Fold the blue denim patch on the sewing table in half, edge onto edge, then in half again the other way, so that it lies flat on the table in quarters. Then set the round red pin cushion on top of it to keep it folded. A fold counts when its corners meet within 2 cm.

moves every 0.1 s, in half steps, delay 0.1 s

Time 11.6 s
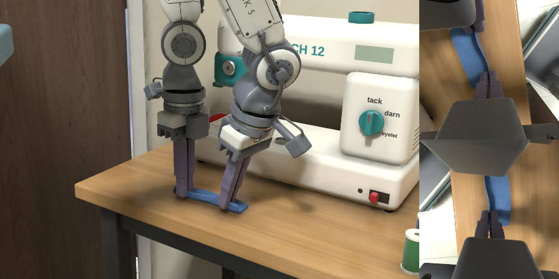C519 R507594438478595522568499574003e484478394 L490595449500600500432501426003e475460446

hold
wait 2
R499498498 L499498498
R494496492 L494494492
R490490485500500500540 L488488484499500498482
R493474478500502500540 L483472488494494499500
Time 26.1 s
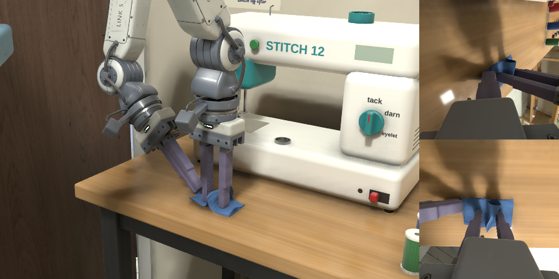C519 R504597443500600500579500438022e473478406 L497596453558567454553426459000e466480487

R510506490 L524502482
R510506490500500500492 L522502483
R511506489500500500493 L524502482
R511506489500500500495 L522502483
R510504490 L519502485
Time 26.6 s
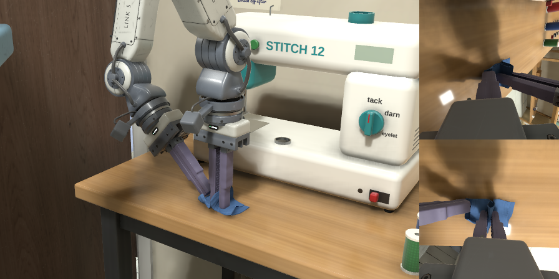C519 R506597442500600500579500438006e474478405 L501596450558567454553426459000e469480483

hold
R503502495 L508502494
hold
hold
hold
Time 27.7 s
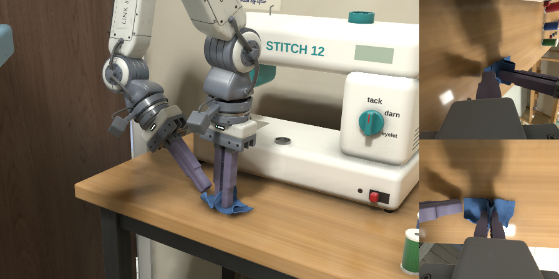C519 R506595441493600507577510437004e478476401 L496592454558567454553426459000e462475489

R493472513533508533500 L399454589515498519540
R494478515533510533500 L400456593517498525540
R494484515533510533500 L401458598518498526540
R494488515533510533500 L402460602518498526540
R492490516533510533500 L407460608519496528500
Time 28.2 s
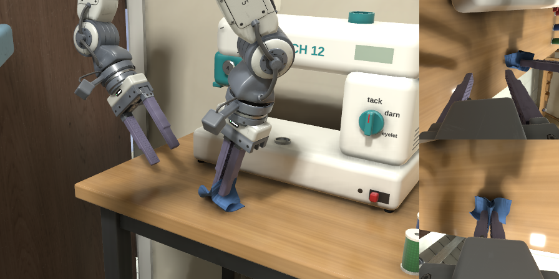C519 R505590444474592528568538437004e484477394 L477584472550578461562437453072e443459495

R494490518535510531500 L424462617519496528500
R491490517533510533500 L448466629522496528500
R492490516533510530500 L483474638522498528500
R492490516532508531500 L516482640522498528500
R493492513532508531500 L541488638518498526500
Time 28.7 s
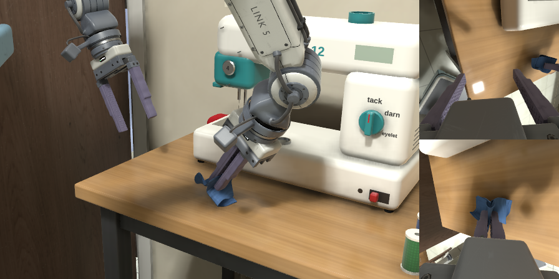C519 R503588447458577549553564445004e491485389 L466577495535590473573455447080e434450493

R496494511533510533500 L559492634517496525500
R498502507533510533500 L567494631518496524500
R503510500531510529500 L571496630518496524500
R513516487526506523500 L576500623520496525500
R522516473518506516500 L580506615520496525500
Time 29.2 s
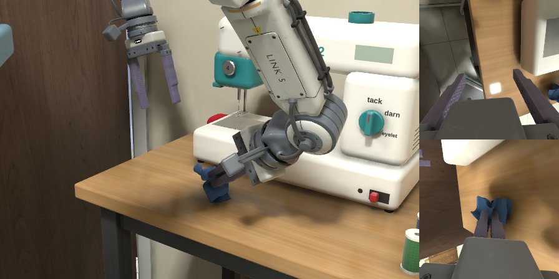C519 R503589449448555566534584457004e496498384 L477575521520597484579474444080e442456494

R530514461 L588514599517496522500
R534512453505502506500 L594522584515498519500
R534514453 L599528568514498517500
R531516458 L600532554514498515500
R525516468 L588530541513498513500
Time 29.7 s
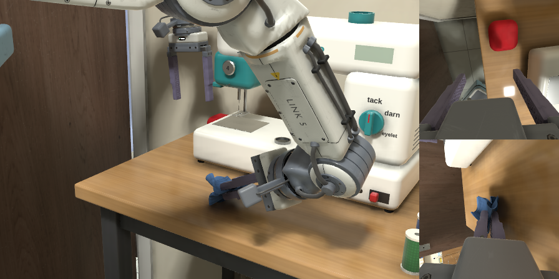C519 R509591441446547570529588462004e499506377 L495579538506600494582492444080e455475496

R519514475 L572526530510498510500
L546516520
R505504491 L526508510
L511502504503500500500
hold
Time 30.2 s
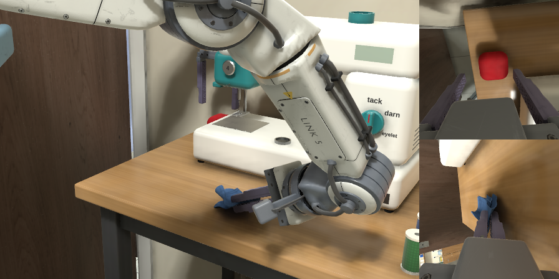C519 R512593437446547570528588462004e499509374 L506583543500600499583499444080e460488495

R500500500
hold
L500504500
L505524496
L509546493
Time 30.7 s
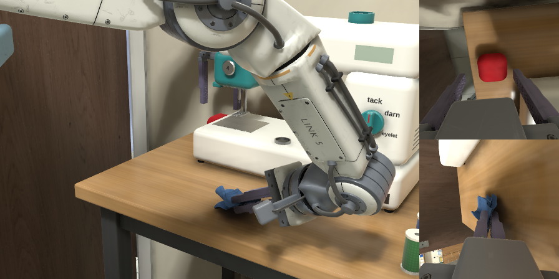C519 R512593437446547570529588462004e499509374 L506584543501600500583499444080e461488495

R500500500 L509564493501502502500
L506568495
L502552499
hold
hold
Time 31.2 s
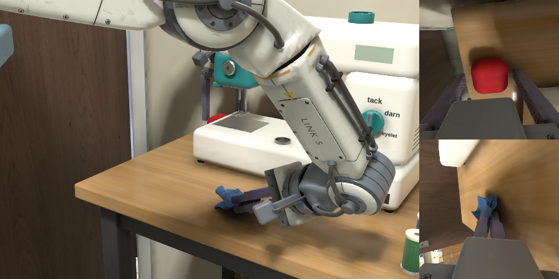C519 R512594437446547570529588462004e499509374 L507594542500600500583500444080e462497495

L500502500500500500471
hold
hold
hold
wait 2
L483476491
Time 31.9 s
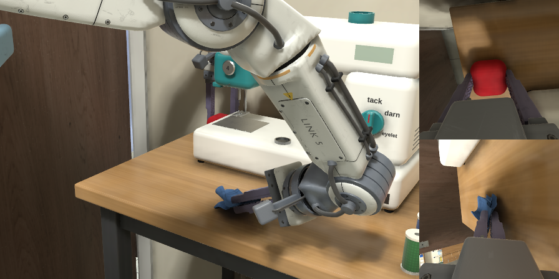C519 R512594437446547570529588462004e499509374 L507595542500600500583500444052e462498495

L464452477
L440436453500502500500
L422438429500504500500
L411454405500506500500
L404468390500508500500
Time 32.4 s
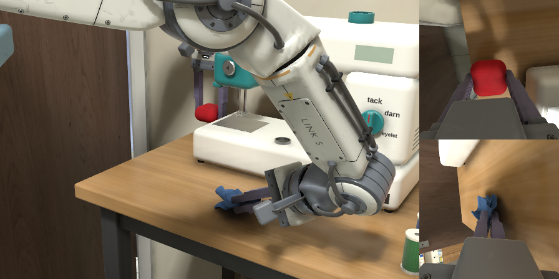C519 R512594437446547570528588462004e499509374 L497585534500600501582500442052e458474492

L402482381498508501500
L401488377498510501500
L401488377498510501500
L404488374498510501500
L418488369498510501500
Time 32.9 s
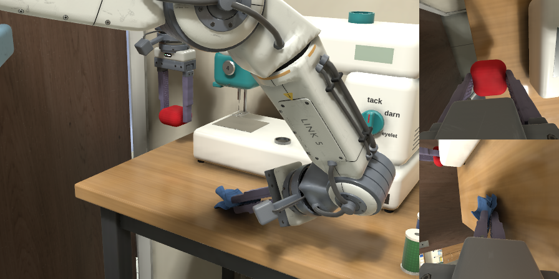C519 R512594437446547570528588462004e499509374 L479582511501600501578500438052e453455484

L440490362498512501500
L480492361498514501500
L521494362498516501500
L560498372498516501500
L586498382498516501500
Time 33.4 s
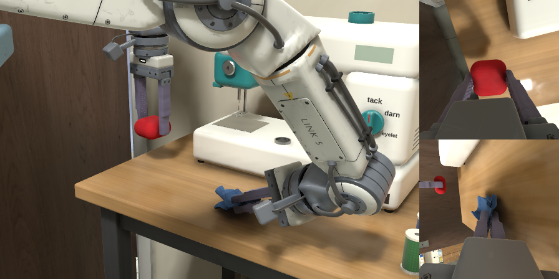C519 R512594437446547570529588462004e499509374 L476581485500600501572500431052e456447471

L602500390498516501500
L610500394500516500500
L613502394499516498500
L612502397499516498500
L609508402499514498500
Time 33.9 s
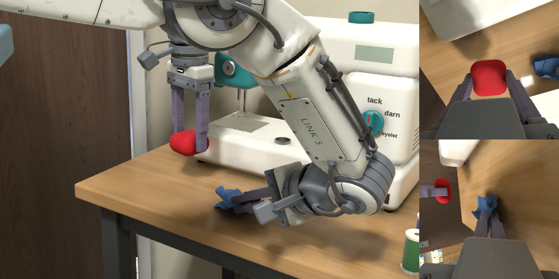C519 R512594437446547570529588462004e499509375 L496581464500600501564501423052e467450455

L604514412
L587518430
L571520447
L545514467
hold
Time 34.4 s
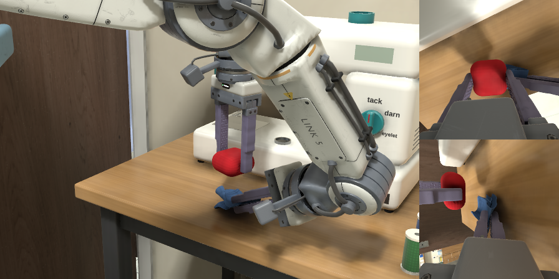C519 R512594437446547570529588462004e499509374 L513584451500600501561500421052e474458445

hold
hold
hold
hold
L485500514
L468504527
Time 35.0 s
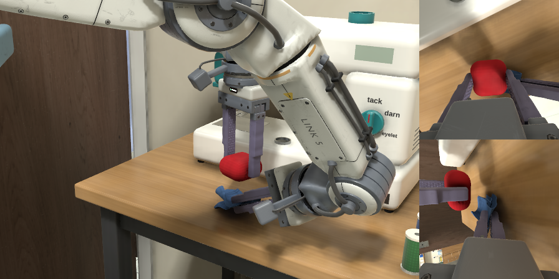C519 R512594437446547570529588462004e499509374 L514584450501600500561500421052e475458445

L448508543
L437514552
L437528546
L447542533
L462548520
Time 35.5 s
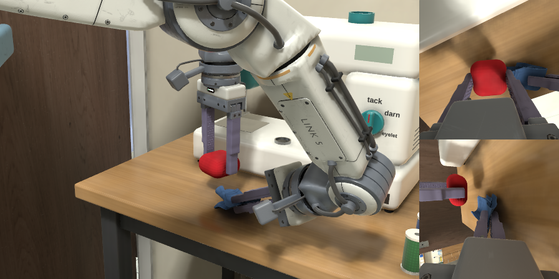C519 R512594437446547570529588462004e499509374 L503588458501600500561500421052e473457451

L475544510
L487530505
hold
hold
hold
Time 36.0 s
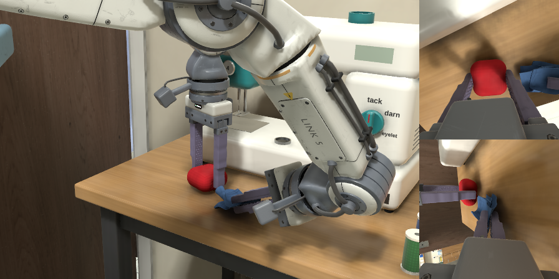C519 R512594437446547570529588462004e499509374 L500594460501600500561500421052e475461453

hold
R498498501500500500510
R498496501500500500505
hold
hold
hold
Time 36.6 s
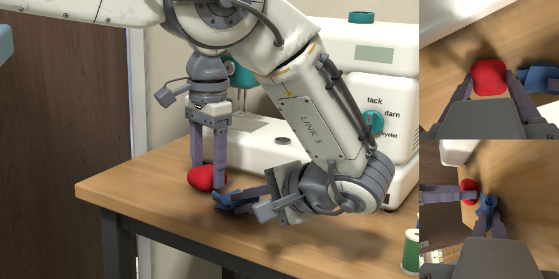C519 R511593437446547570529588462009e499509375 L500594460501600500561500421052e475461453

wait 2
R500490500 L500500497
R500482500 L499502496
R500474500 L499502493
R500472500 L501504494
hold
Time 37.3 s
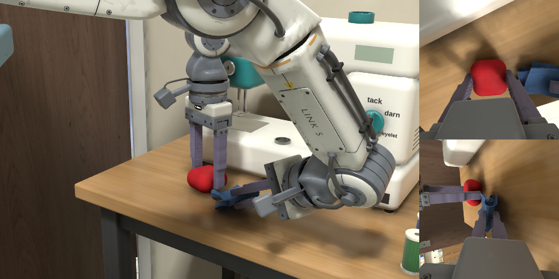C519 R511590437446547570529588462009e500505375 L500594459501600500561500421052e475461453

R500488500
L502500499
hold
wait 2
L502500493
L506500488
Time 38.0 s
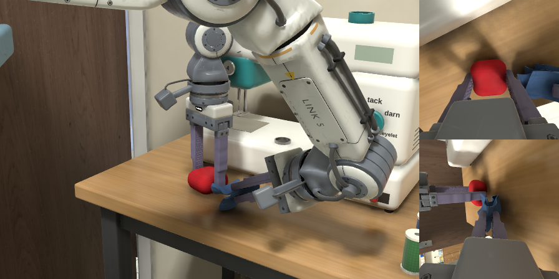C519 R511589437446547570529588462009e500504375 L500594459501600500561500421052e475462452

L510500484
L512500486
L513500490
L512500493
L512500493
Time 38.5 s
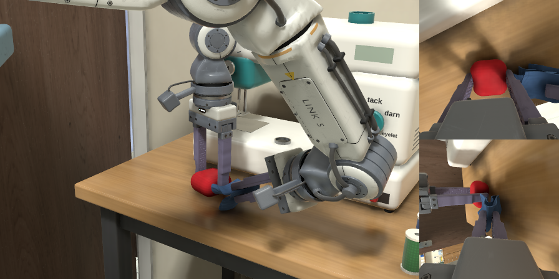C519 R511589437446547570529588462009e500504375 L502594456501600500561500421052e476462450

L512500493
hold
hold
hold
hold
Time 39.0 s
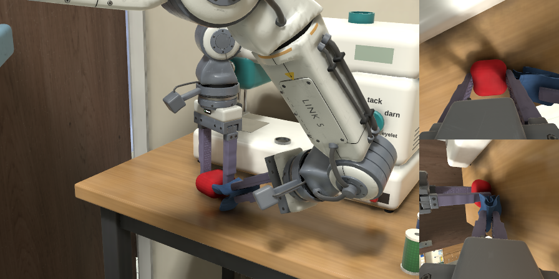C519 R511589437446547570529588462009e500504375 L504595455500600500561500421052e477463450

hold
R500502500500500500495
hold
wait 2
R502502499 L500498500
R502504496 L498498501
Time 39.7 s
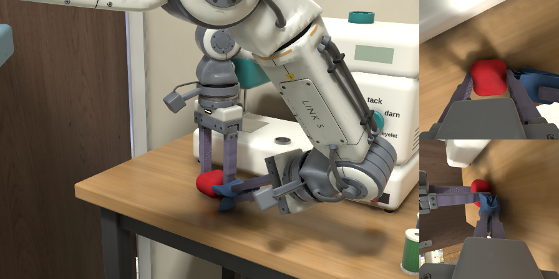C519 R511589437446547570528588462005e500504375 L504595455501600500561500421052e477463450

R505508494 L497496505
R507514489 L495496506
R509518488 L495496509
R509520488 L493498508
R507520489 L493498508
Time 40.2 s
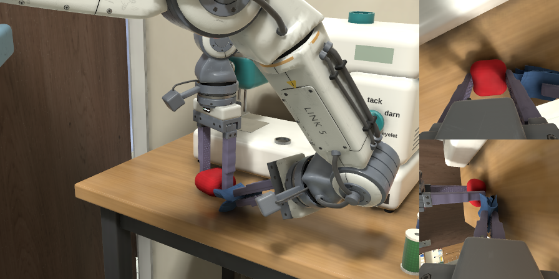C519 R513591436446547570529588462005e500508373 L503594456501600500561500421052e476462450

R505516494
hold
hold
R500500500 L498498501
hold
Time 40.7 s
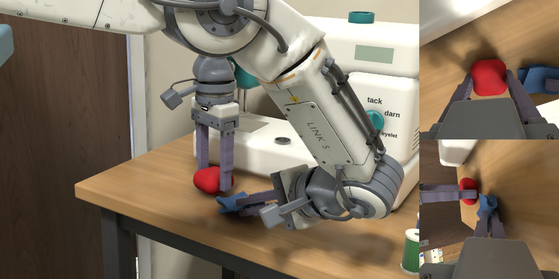C519 R513594435446547570528588462005e500510373 L503594457501600500561500421052e476462451

hold
R500490500492500493500 L497498505
R500480500483500485500 L493496508
R501468502473500478500 L488492514
R500466500466500473500 L486490518
R503470500461500470500 L485490519
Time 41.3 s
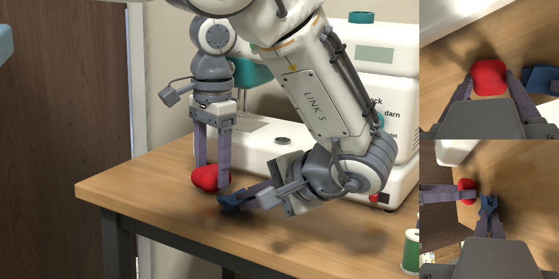C519 R514589435453562563538579451005e499497376 L501593459500600500561500421052e475461452

R503478500458498469500 L486488521
R504484502458500469500 L485488519
R504490502458500469500 L486490521
R504490502460500468500 L485490519
R505492503460500468500 L486490521
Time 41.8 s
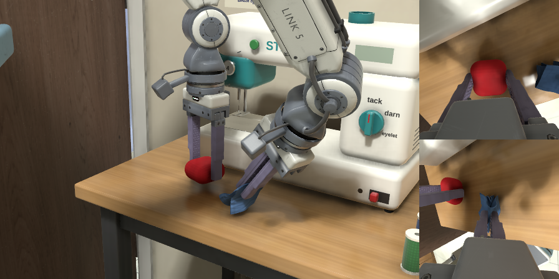C519 R514587435466583544550556434005e493480383 L498591463501600500561500421052e473458455

R505490503460500468500 L488490517
R505492503460500468500 L490492513
R505492503460500468500
R505492503460500468500 L497498505
R507496502461500470500
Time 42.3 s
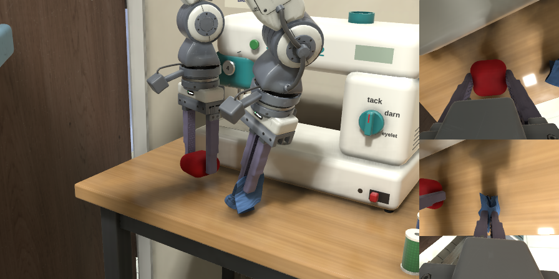C519 R515585436485597520559525423005e484471392 L497589465501600500561500421052e471457457

R508500501462500471500
R510516497470500475500
R511532494479500483500
R508546494487500490500
R505550496
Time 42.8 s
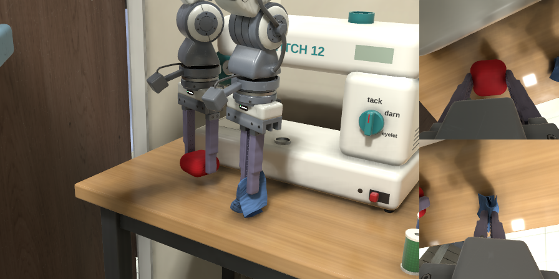C519 R517589435499600501561501421005e479474398 L497589465501600500561500421052e471457457

R500546497
R502538499
R500530497
R498526497500500500510
R498522497500500500508
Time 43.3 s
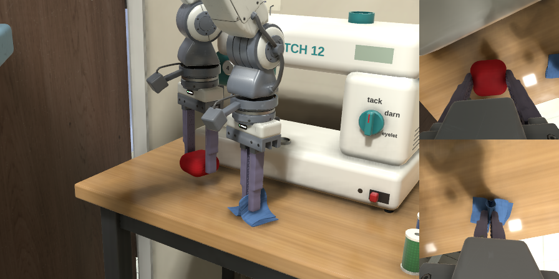C519 R517595435501600500561500421005e480479400 L497589465501600500561500421052e471457457

R496516495500500500517
R495514494
R492514493500500503527
R496506495
R495502497500500500511
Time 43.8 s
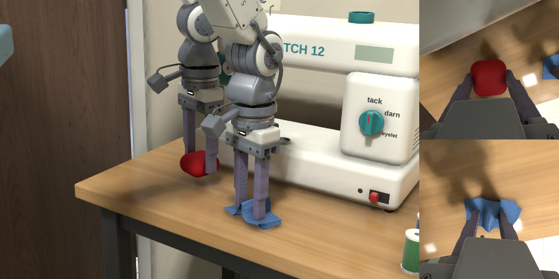C519 R517597435501600500561500421032e480479400 L497589465501600500561500421052e471457457

hold
R495502497500500500509
hold
R496502495498500501507
hold
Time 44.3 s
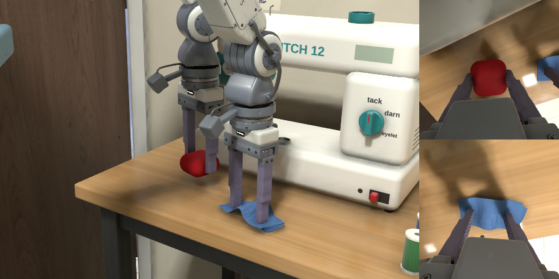C519 R516597434501600501561500421058e480479400 L497589465501600500561500421052e471457457

R495502497498500501506
hold
R495502497
hold
hold
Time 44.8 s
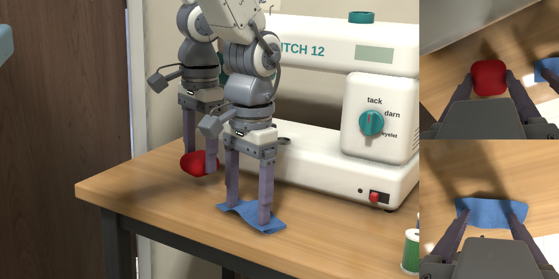C519 R516597434501600500561500421064e480478400 L497589465501600500561500421052e471457457

hold
R499498498
R499494498
R500492497
R500492497500500500490
R502494496500500500490
R503498495500500500503
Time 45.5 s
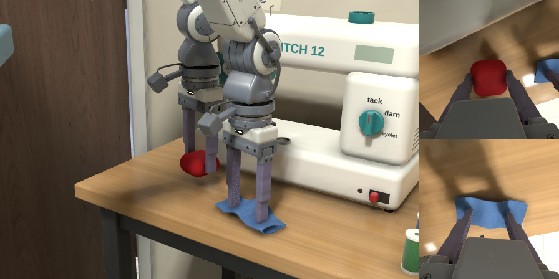C519 R516596433500600500561500421054e480477399 L497589465501600500561500421052e471457457

R503504498
R502510499
R499512498
R499508498500500500494
R498504497
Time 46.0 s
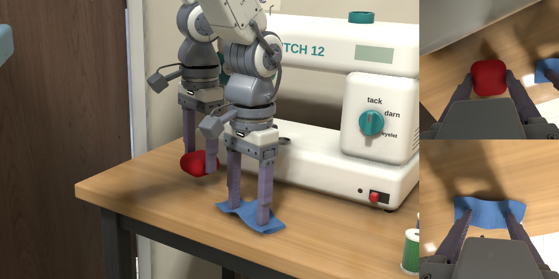C519 R516597433500600500561500421056e480478399 L497589465501600500561500421052e471457457

R498504497500500500490
R496504495
R495504497500500500490
hold
R495504497500500500490
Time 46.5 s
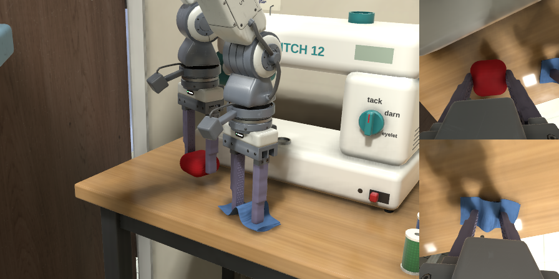C519 R516597433501600501561500421036e480478399 L497589465501600500561500421052e471457457

R495504497498500501490
R495502497498500501493
R495502497
R495502497500500500492
R495502497
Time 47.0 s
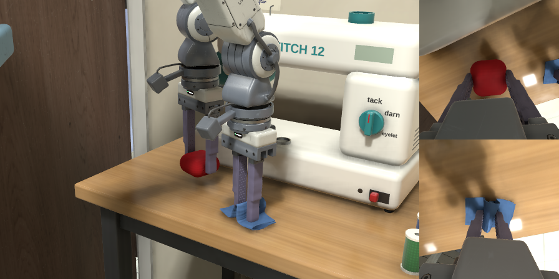C519 R515597432501600500561500421015e480477399 L497589465501600500561500421052e471457457

R495504497500500500493
R495504497
R495506497
R494504495
hold
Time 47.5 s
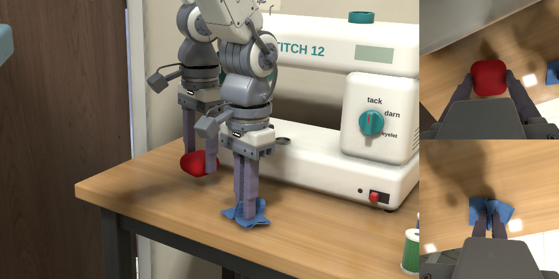C519 R515596432501600501561500421008e480476399 L497589465501600500561500421052e471457457

hold
hold
hold
R496496501507500509500
R494488505518500516500
R495476509530500525500
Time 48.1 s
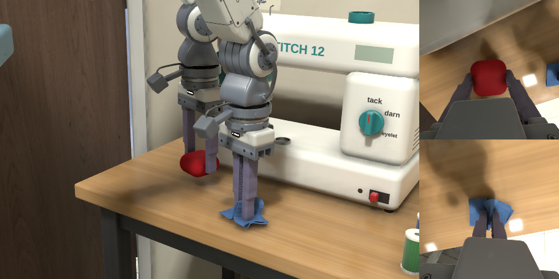C519 R514596432498600503561504421007e481476398 L497589465501600500561500421052e471457457

R495468516538500529500
R496468518540500532500
R496474521543500532500
R496480524544500534500
R497484525544500534500
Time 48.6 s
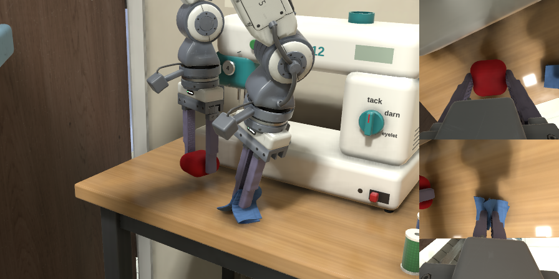C519 R513591435478593528557536426006e487476390 L497589465501600500561500421052e471457457

R495486526544500534500
R495486526544500534500
R494488525544500534500
R494488525544502534500
R496490521544502534500
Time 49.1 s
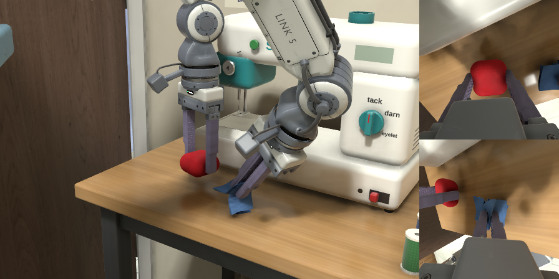C519 R512588440458574553545567441006e495487383 L497589465501600500561500421052e471457457

R497494515543502532500 L502498499
R505506503541500529500 L513496490
R514518489535500526500 L528494481
R525522470525500519500 L544492468
R534520456 L553490461500500503500
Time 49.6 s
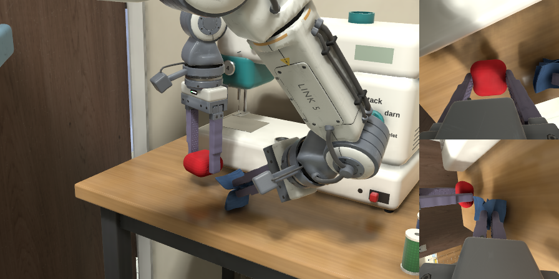C519 R513590440447550569530587460006e499507376 L500589463501600500561500421052e472457455

R538516448 L561488458
R537516450 L561488458
R531516458 L554490463
R522514470 L542492470
R515510481 L528494481
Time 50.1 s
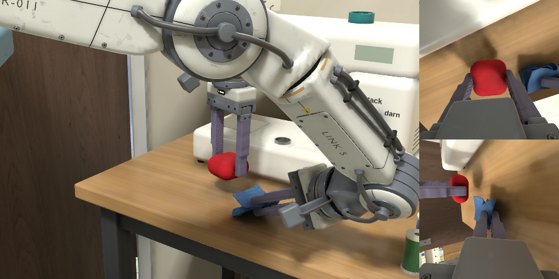C519 R520593432446547570528588463006e500517370 L511587456499600500561501421052e475459449

R507506489
hold
hold
hold
L518496481
L538492460
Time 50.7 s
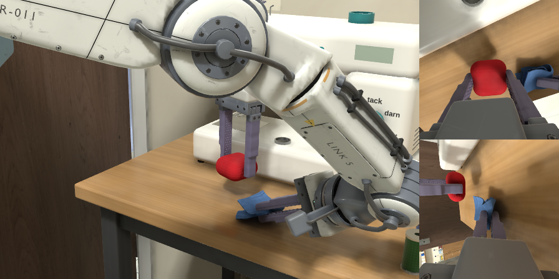C519 R521594430446547570528588463006e500519369 L512586454499600500561501421052e475460447

L559490439
L565494431
L551512442
L529532459
L508544481
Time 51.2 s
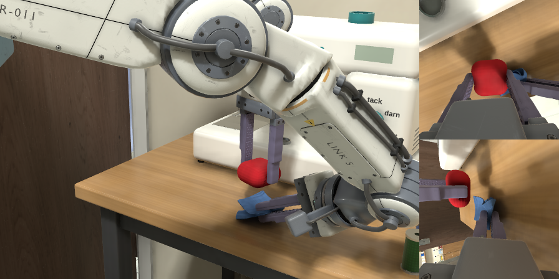C519 R521594430446547570528588462006e500518369 L522586444499600500561501421052e479465440

L495546494
L492538499
L491528502499500498500
L493518501
hold
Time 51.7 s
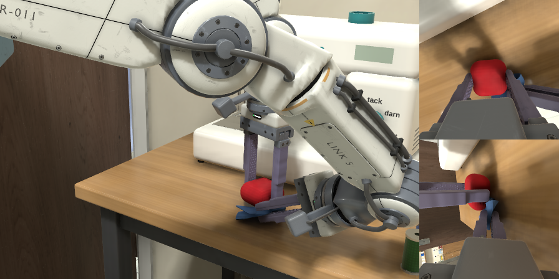C519 R521594430446547570528588462006e500518369 L522593442500600500561500421052e481469440

hold
hold
hold
R500496500500500500509
R497492500
R491492489
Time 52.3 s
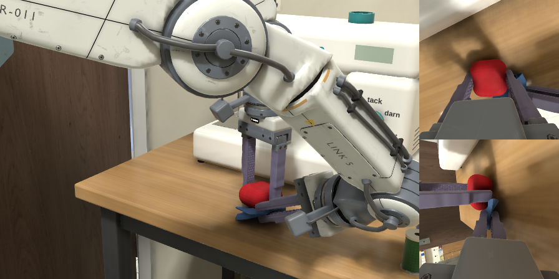C519 R521593430446547570528588462015e500518369 L522594442500600500561500421052e481469440

R485494474
R487492454
R495486438
R511472423
R526454413
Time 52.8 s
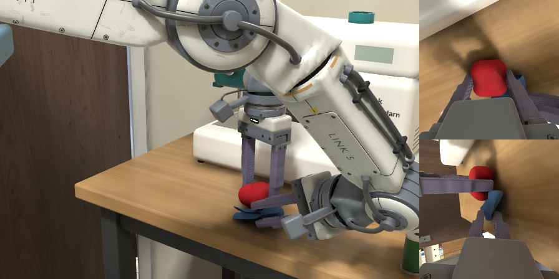C519 R519592424446547570528588462015e503510365 L522594442500600500561500421052e481469440

R538434412
R540422421
R530438444
R518462468
hold
